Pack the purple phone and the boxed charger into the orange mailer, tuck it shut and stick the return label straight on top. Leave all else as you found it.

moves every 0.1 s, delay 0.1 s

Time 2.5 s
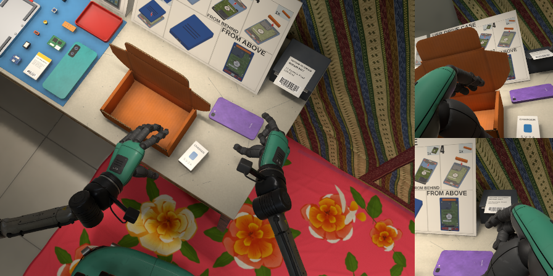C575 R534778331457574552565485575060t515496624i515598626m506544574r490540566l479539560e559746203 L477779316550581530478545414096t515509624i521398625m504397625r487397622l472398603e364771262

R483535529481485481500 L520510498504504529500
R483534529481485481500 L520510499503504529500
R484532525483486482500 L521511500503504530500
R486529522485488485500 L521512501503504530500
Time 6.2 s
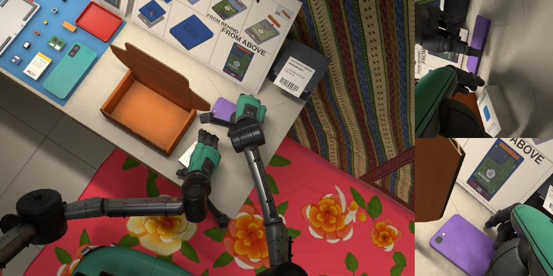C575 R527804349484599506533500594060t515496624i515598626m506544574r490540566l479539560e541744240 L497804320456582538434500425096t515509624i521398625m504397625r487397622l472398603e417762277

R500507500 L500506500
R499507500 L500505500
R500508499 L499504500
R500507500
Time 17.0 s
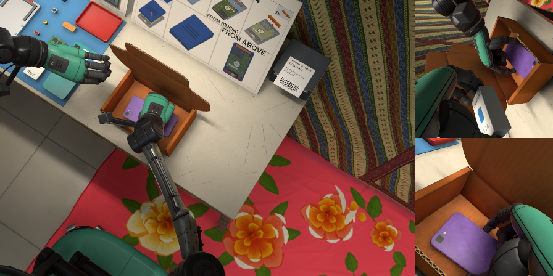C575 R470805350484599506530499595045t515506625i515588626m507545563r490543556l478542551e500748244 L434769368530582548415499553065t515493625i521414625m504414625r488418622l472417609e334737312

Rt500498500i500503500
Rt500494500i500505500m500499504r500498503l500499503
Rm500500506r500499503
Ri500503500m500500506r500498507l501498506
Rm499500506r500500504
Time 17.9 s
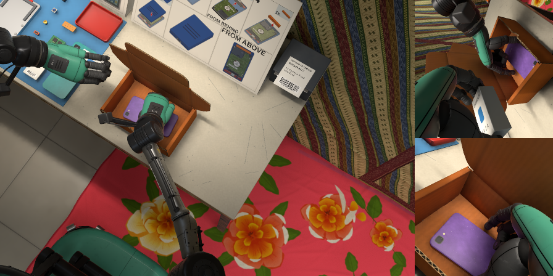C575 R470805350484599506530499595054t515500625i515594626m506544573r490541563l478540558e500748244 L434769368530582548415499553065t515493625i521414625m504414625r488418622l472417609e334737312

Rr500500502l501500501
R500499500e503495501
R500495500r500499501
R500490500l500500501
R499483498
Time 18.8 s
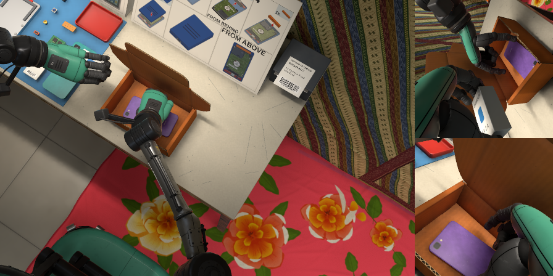C575 R469794349484598506530499595054t515500625i515594626m507543574r490540566l478539560e504744244 L435769368530582548415500553065t515493625i521414625m504414625r488418622l472417609e334737312

R501468472505507512500e527499473 L528512482
R507473467506510517500 L539516474
R514477465508512520500 L547518469
R522480466509514522500 L548519468
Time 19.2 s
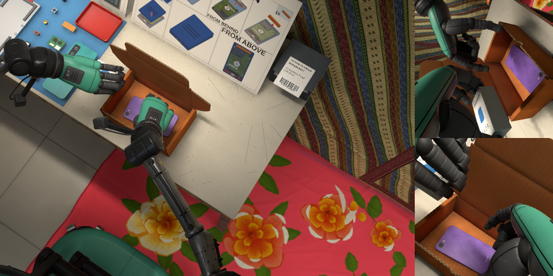C575 R469780339471595514539498592054t515500625i515594626m507543574r490540566l478539560e513744234 L445773361531582548416500554065t515493625i521414625m504414625r488418622l472417609e339741313

R527481468510514522500 L544518471
R530482470510515522500 L534514477
R531483472510516522500 L523510484
R531484474510516522500e511498449 L513506491
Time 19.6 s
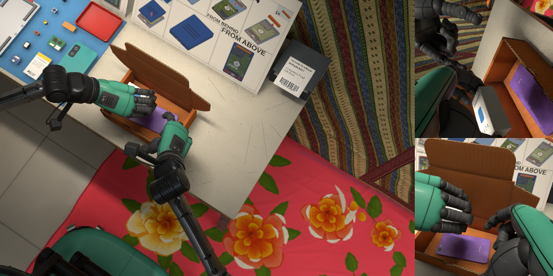C575 R478771327450579534556500583054t515500625i515594626m507543574r490540566l478539560e522748213 L462780350531582548416500554065t515493625i521414625m504414625r488418622l472417609e350747314

R530485475509516522500e508495451
R529486475509517522500e505495454 L501501499
R527487475508517522500
R523489476507516520500
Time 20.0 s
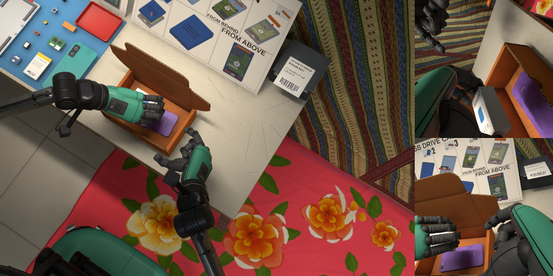C575 R490763318440557556572509568054t515500625i515594626m507543574r490540566l478539560e525747193 L466781348531582548416500554065t515493625i521414625m504414625r488418622l472417609e353748314

R520488480507514518500
R515491485505511514500 Lt502480499i500510500m500509499
R510494490504507509500
R505497494502504505500
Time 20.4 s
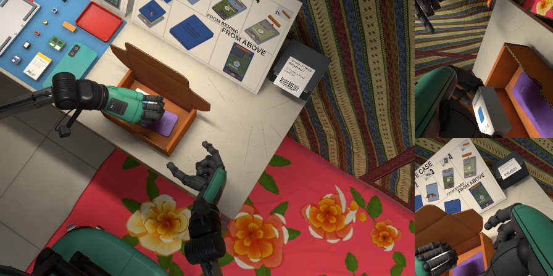C575 R498757310441536572581522555054t515500625i515594626m507543574r490540566l478539560e524746179 L466781348531582548416500554065t515493625i521414625m504414625r488418622l472417609e353749314

hold
hold
hold
L501505501t499480499
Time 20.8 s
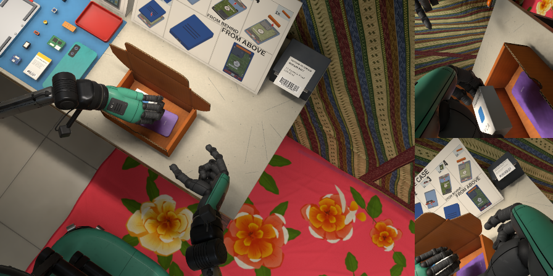C575 R499756308442532575581525552054t515500625i515594626m507543574r490540566l478539560e524746177 L466781348531582548416500554065t517493625i521413625m504414625r488418622l472417609e353749314

R500501500 L503510503
L504518505
L505523507
L504527506
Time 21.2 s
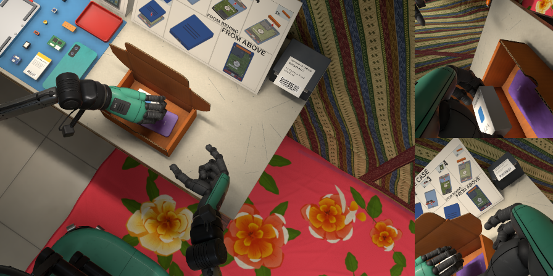C575 R499756308442532575581525552054t515500625i515594626m507543574r490540566l478539560e524746177 L467786349531582548416500554065t516493625i521413625m504413625r488418622l472417609e354750314

R500501500 L503527504
L501527502
L501526501
L500522500
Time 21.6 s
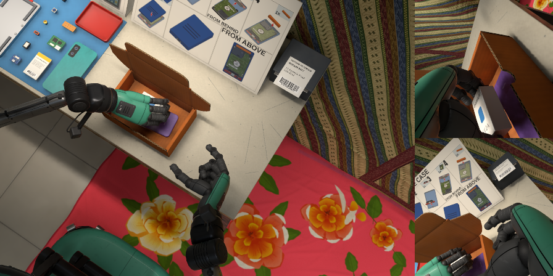C575 R499756308442532575581525552054t515500625i515594626m507543574r490540566l478539560e524746177 L468796351531582548416500554065t516493625i521413625m504413625r488418622l472417609e357753312

L500516500
L500512500
L500509500
L500507500
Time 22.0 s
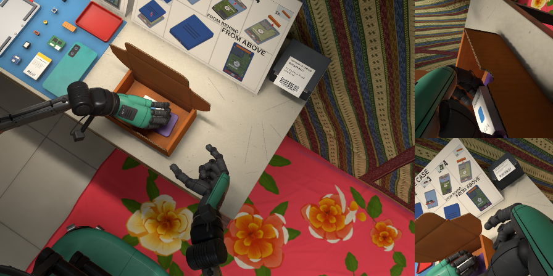C575 R499756308442532575581525552054t515500625i515594626m507543574r490540566l478539560e524746177 L468803351531582548416500554065t516493625i521413625m504413625r488418622l472417609e358755311

L500504500
hold
L500503500
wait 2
L500501500
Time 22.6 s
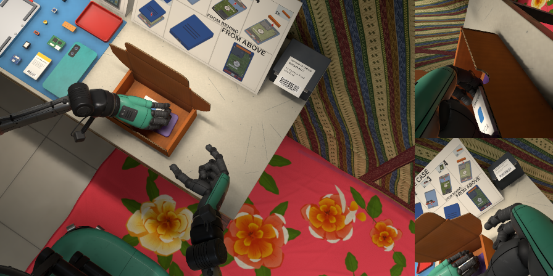C575 R499756308442532575581525552054t515500625i515594626m507543574r490540566l478539560e524746177 L468803351531582548416500554065t515493625i521413625m504413625r488418622l472417609e358756310

hold
hold
hold
L500501500
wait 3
Lt501486499i500507500m500507499
L500502500t500496500i500502500m500502500
L499503501t500501500i500499500m500499500r500499500l500499500
Lt500501500i500498500m500498500r500498500l500498500
Lt500501500i500498500m500498500r500497500l500497500
L500502500t500502500i500498500m500498500r500497500l500497500
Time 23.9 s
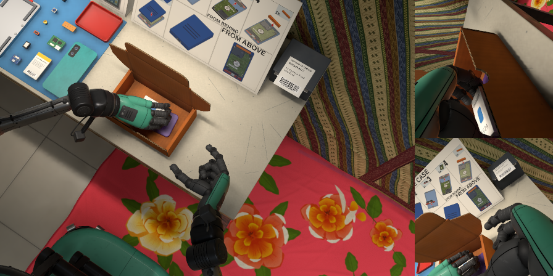C575 R499756308442532575581525552054t515500625i515594626m507543574r490540566l478539560e524746177 L468804351531582548416500554068t515495625i521412625m504412625r488418622l472416609e358756310

Lt500506500i500494500m500493500r500491500l500494499
Lr500485500l500490497
hold
Lr500495500
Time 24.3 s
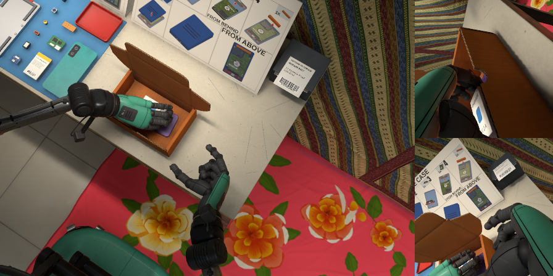C575 R499756308442532575581525552054t515500625i515594626m507543574r490540566l478539560e524746177 L468804351531582548416500554080t515501625i521406626m504405626r487405622l472406607e358756310

Lr500501500l500499500
hold
hold
hold
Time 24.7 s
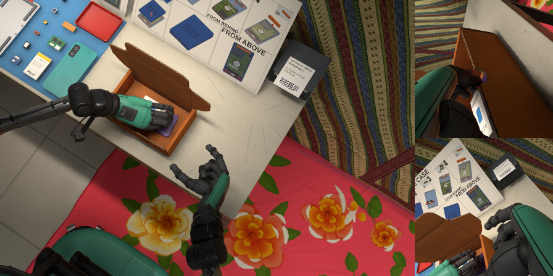C575 R499756308442532575581525552054t515500625i515594626m507543574r490540566l478539560e524746177 L468804351531582548416500554082t515502625i521405625m504404625r487404622l472404607e358756310

L500500500
L500498500
L500495500
L500490500
L499483499
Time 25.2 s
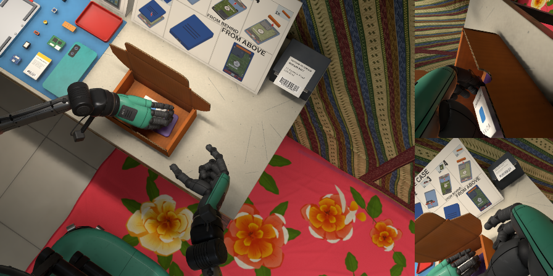C575 R499756308442532575581525552054t515500625i515594626m507543574r490540566l478539560e524746177 L468802351531582548416500554082t515502625i521405625m504404625r487404622l472404607e358755311

L498474498
L497467496499499499500
L496463494498497498500
L494463491496493497500
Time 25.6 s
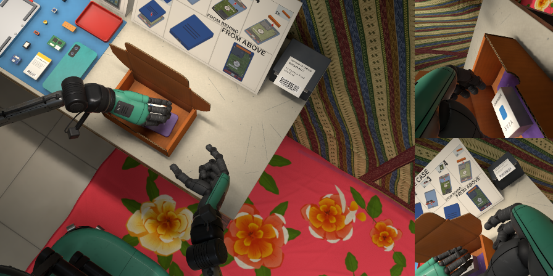C575 R499756308442532575581525552054t515500625i515594626m507543574r490540566l478539560e524746177 L467791350531582548415501553082t515502625i521405625m504404625r487404622l472404607e356753312

L492468490494488495500
L491473490491483493500
L491478491489479492500
L492480492488477491500
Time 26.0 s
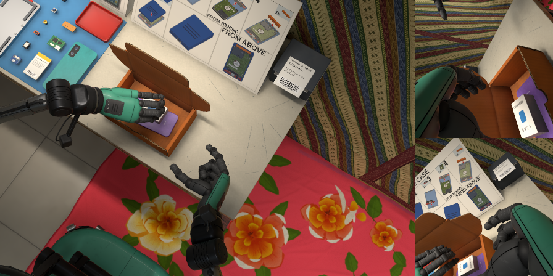C575 R499756308442532575581525552054t515500625i515594626m507543574r490540566l478539560e524746177 L464778346529584546408512536082t515501625i521405625m504404625r487404622l472404607e350751312

L493482492488476490500
L492482492488476490500
L492482492488475490500
L492482492488475490500
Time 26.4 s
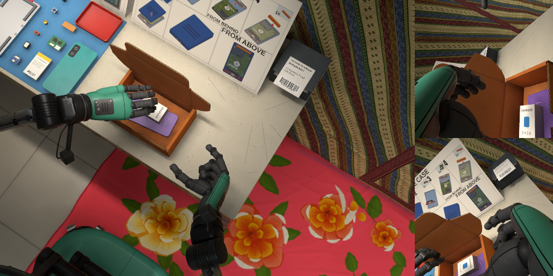C575 R499756308442532575581525552054t515500625i515594626m507543574r490540566l478539560e524746177 L461770343526587541404528501082t515501625i521405625m504404625r487404622l472404607e345754308

L492483492487476490500
L492483493488476490500
L492483493488476490500
L492483492488476491500
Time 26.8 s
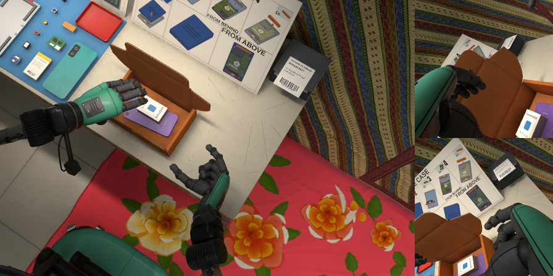C575 R499756308442532575581525552054t515500625i515594626m507543574r490540566l478539560e524746177 L457763340526590535415538464082t515501625i521405625m504404625r487404622l472404607e346760303

L493485493489478492500
L495487494491482493500
L496492496494487495500
L497496497496492497500
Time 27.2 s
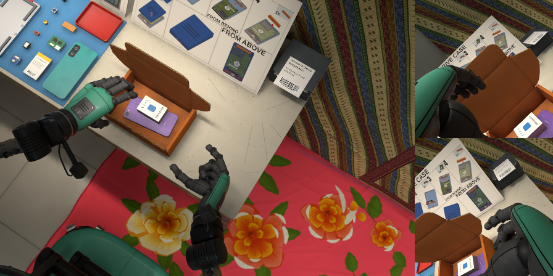C575 R499756308442532575581525552054t515500625i515594626m507543574r490540566l478539560e524746177 L455757337527592530434540437082t515501625i521405625m504404625r487404622l472404607e352766299

L499499498498496499500
hold
hold
hold
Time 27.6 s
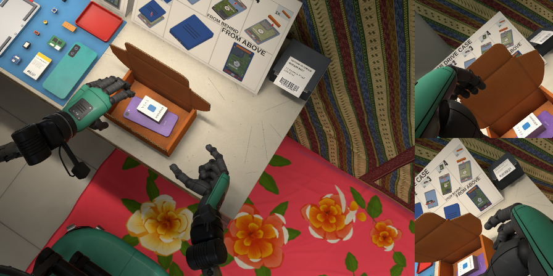C575 R499756308442532575581525552054t515500625i515594626m507543574r490540566l478539560e524746177 L454756336527592529438540432082t515501625i521405625m504404625r487404622l472404607e354767298

L500501500
Ri500501500
Rt519511501i501509498m499500508r500500502
Rt547537493i504524492m498513535r500499518l501498506
Rt556563476i508540479m497558551r496528549l496508530
Rt534579458i509538475m498602524r493580545l486545543
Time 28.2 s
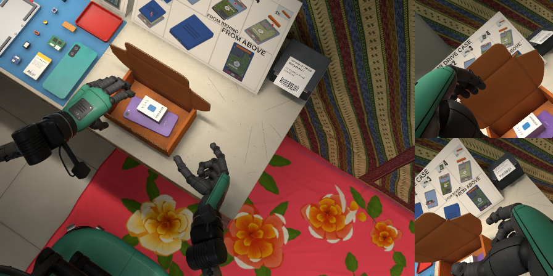C575 R499756308442532575581525552044t549520624i518610621m505547597r490538577l479538564e524746177 L454756336527592529438540433082t515501625i521405625m504404625r487404622l472404607e354767298

Rt495573454i508525480m500591496r493599514l480580520
Rt481546469l485573496
Rt484520487i502504496m501513490l495542482
Rt493506496m500507493r500509492l500509492
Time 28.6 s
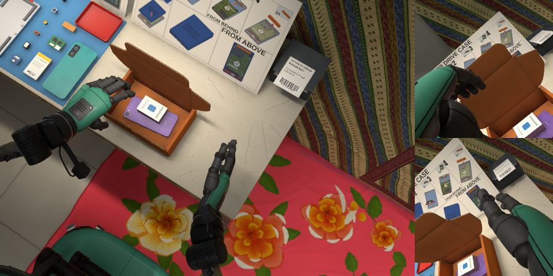C575 R499756308442532575581525552029t560601575i527643598m504646608r483637605l460616592e524746177 L454756336527592529438540433082t515501625i521405625m504404625r487404622l472404607e354767298

Rt497502499m500505495r500506495l500504496 Lt501500500i500499500
Rt498501500m500505495 Lt521488501i501490498m500496500r500499500
Ri500500499r500503497 Lt547464494i502478493m500483499r499490498l499497498
Lt556438477i504462480m500461491r498475493l496491495
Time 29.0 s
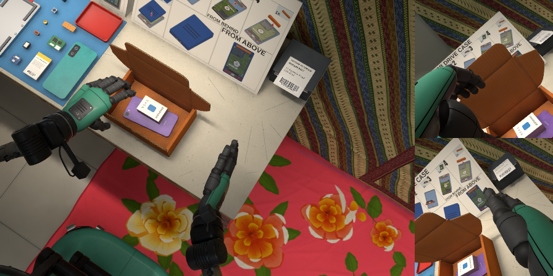C575 R499756308442532575581525552029t556604574i527644597m504653602r482644599l460623586e524746177 L454756336527592529438540433080t526496626i521399625m504402626r487403622l472404607e354767298

Rt500500501i500500499 Lt535422458i505464476m500453481r496465487l490478485
Rt501499500 Lt497426455i504475480m501462479r496464480l489477482
Rt499500500i500500501 Lt481452469m501483488r497481487l492480482
Rt496501500 Lt483479487i501495495m500492493r499490491l496492491
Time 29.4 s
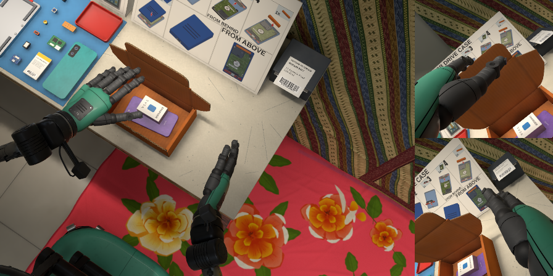C575 R499756308442532575581525552031t558603574i527644596m504654602r482645597l460623585e524746177 L454756336527592529438540433038t571408580i527359600m504351607r483363605l462383592e354767298

Rt494502500 Lt490494498i500498498r499495494l499497496
R501501501t497501500 L501501501m500498497l499499498
R503502507t498501500 L503502505m500499498l500499499
R506502516500501499500 L507502510m500500499r500499499
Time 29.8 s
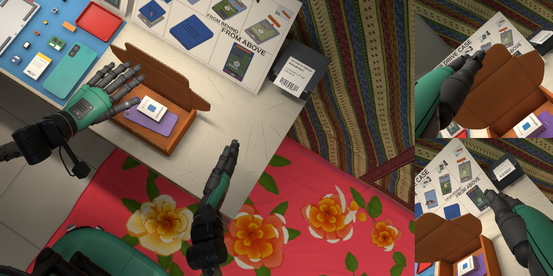C575 R500756309442532575581525552029t553605574i527644597m504654602r482645597l460623585e524746177 L455756337527592529438540433029t556396574i527357597m504347603r482356598l460377585e354767298

R511503529t501500500 L512504518
R515503539499502498500t503499500 L516505524
R518503546499503499500 L517506527
R516503547501504501500 L516505524499500500500
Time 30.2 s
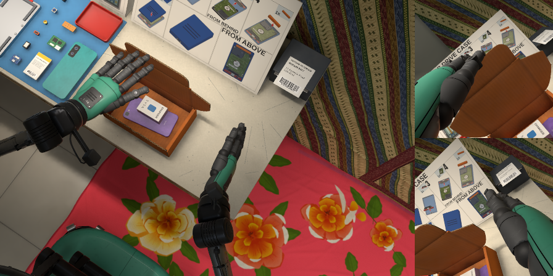C575 R504757321444533576583524551029t554605574i527644597m504654602r482645597l460623585e523750187 L460757344527592529438539432029t556396574i527357597m504347602r482355597l460377585e358766300

R508504548503505504500e488513545 L512507518
R498504547504506507500 L508509511500500500500
R488504546504507510500 L503511505
R482504541504507511500 L499512500
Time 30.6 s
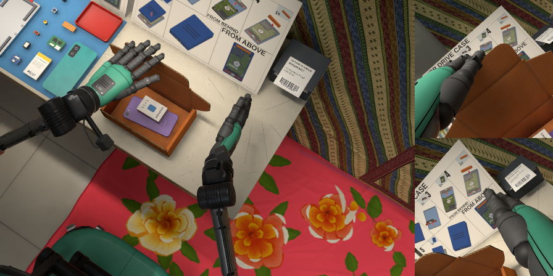C575 R507758340446526580584528547029t555604574i527644597m504654602r482645597l460623585e519756205 L464760351526592528437538432029t556396574i527357597m504347602r482355597l460377585e363765302

R483503532503506509500 L496511495
R488502520502504506500 L494508491
R495501509 L492506487l500502502
L490506484
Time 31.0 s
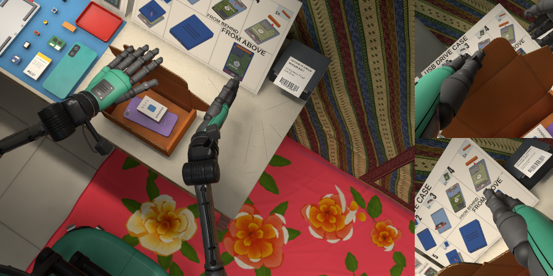C575 R501758352449518584583536543029t555604574i527644597m504654602r482645597l460623585e509762218 L463763349527592529438539432030t556396574i527355595m504347602r482355597l460376585e361767300

R500501500 L490508484l500502502e487502496
L491510486i500502502l500501500
L493512491l500500499
L496513495i500503503l500501500
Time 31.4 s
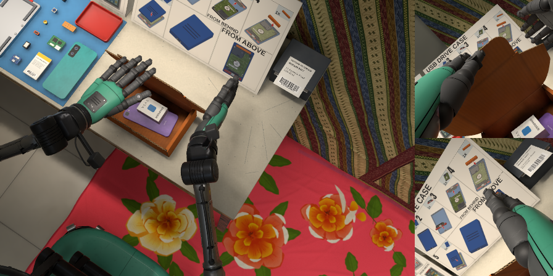C575 R501758352449517584583536543029t555604574i527644597m504654602r482645597l460623585e508762218 L459764343527591530438540433031t556396574i527354594m504347602r482355597l460376584e356768298

L499516499i500504504m500501501
L501519502l500502503
L502521504i500505507r500502502
L503524505i500507508r500502503l500505506
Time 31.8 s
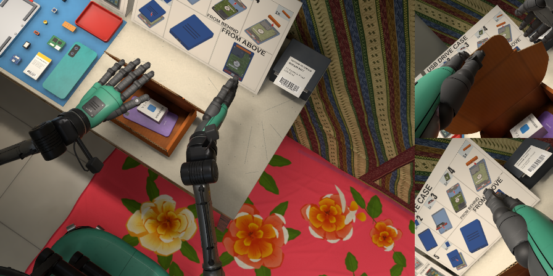C575 R501758351449517584583536543029t555604574i527644597m504654602r482645597l460623585e508762218 L459766342529590532439543434032t556396574i527353591m504345600r482353594l460374580e353769295

R501503503 L503528504m500502503r500502503l500505507
L501532502i500507508m500502503l500506507
L500532501i500506507m500502503r500505506l500505506
L500524501i500505506m500501502
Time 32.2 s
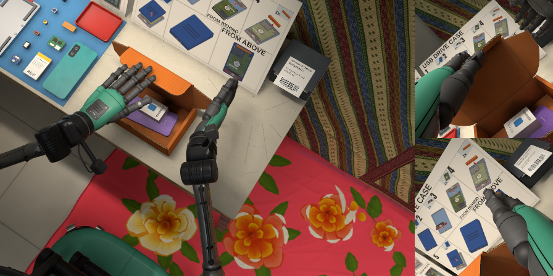C575 R501759352449517584583536543029t555604574i527644597m504654602r482645597l460623585e508762218 L459774343528591531438542433030t556396574i527355594m504346602r482354596l460378586e352770293

L500522500i500505506m500501501r500502502l499502502
L500521500i500505506
L501520501i499504505m500501501l500498498
L502520503i499504504m501503504
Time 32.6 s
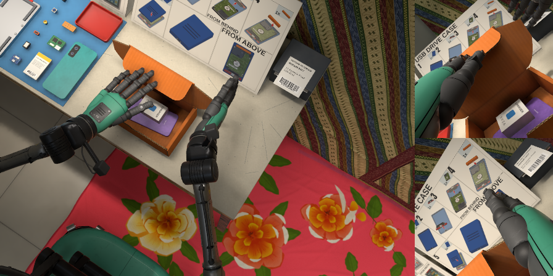C575 R501758352449517584583536543029t555604574i527644597m504654602r482645597l460623585e508762218 L459780343528591530438541433029t556396574i527359600m504344599r482355597l460380588e351771291

L502518503i499502502
L501514502i500499499l500499499
L499505498i501495495r501502502
L496494494i501495495m500505507
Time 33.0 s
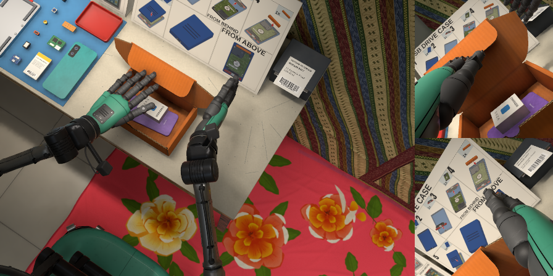C575 R501758352449517584583536543029t555604574i527644597m504654602r482645597l460623585e508762218 L459785344527591530438541433029t556396574i526361602m505343598r482356598l460377586e351772290

L491481490m500506507r500500501
L489471491498499499500r500499499
L491466499496497496500m499504504e497493510
L495465509495496492500i500500499m498504503
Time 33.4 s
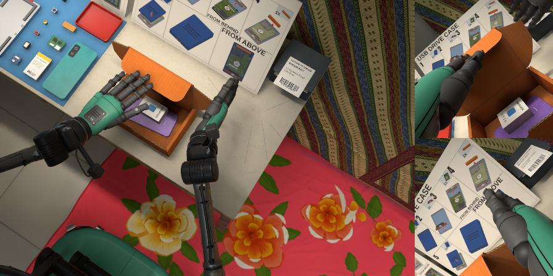C575 R501758352449517584583536543029t555604574i527644597m504654602r482645597l460623585e508762218 L456776340528591529439540432028t556396574i527357597m506348604r483356599l460377585e349771290

L499465518493494489500m498501501r500499499
L501467522492493486500m500497497
L501468524491492485500m500496496
L500471524490492485500
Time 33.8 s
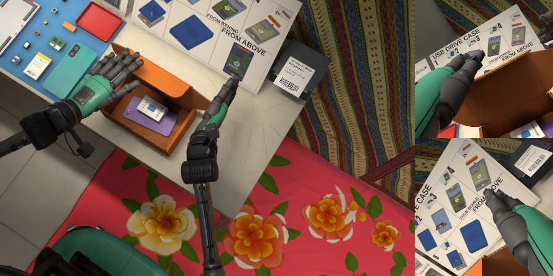C575 R501759352449517584583536543029t555604574i527644597m504654602r482645597l460623585e508762218 L456762347541588523452542423028t556396574i527357597m504349604r483355597l460377585e351770294

L500475524489491485500
L499481524488492486500
L498485523487492486500
L495490523487492487500
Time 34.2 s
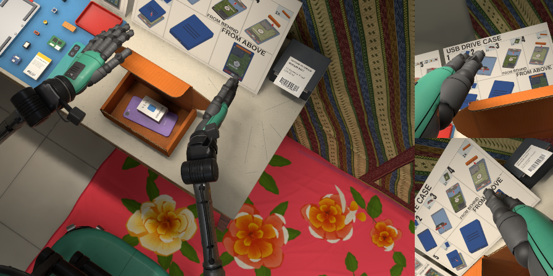C575 R501759352449517584583536543029t555604574i527644597m504654602r482645597l460623585e508762218 L457752356556582515469537412029t556396574i527357597m504347602r483355597l460377585e358770295

L493495522486493488500
L491501523485493488500
L489507524484493489500
L486511525484494489500
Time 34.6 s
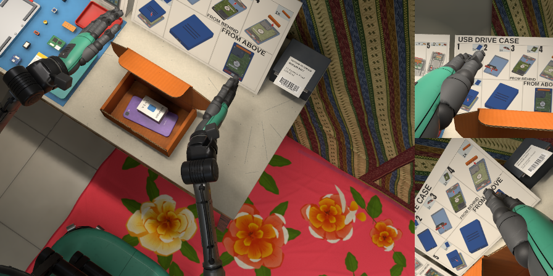C575 R501759352449517584583536543029t555604574i527644597m504654602r482645597l460623585e508762218 L454750365568573505484522404029t556396574i527357596m504347602r483355597l460377585e362770296

L482515526484495489500
L480517526484495489500
L483517525484495488500
L488515522485496487500
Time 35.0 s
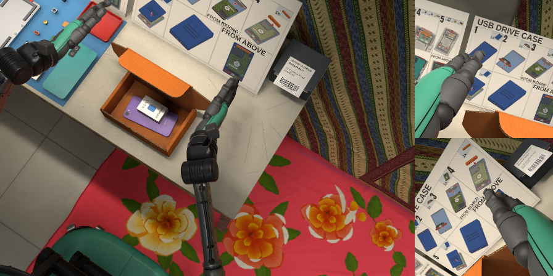C575 R501759352449517584583536543029t555604574i527644597m504654602r482645597l460623585e508762218 L448755375579562495493501400029t556396574i527357596m504347602r483355597l460377585e362771295

L495512516487497486500
L501510510487496485500
L508508505487496485500
L513508501487496485500
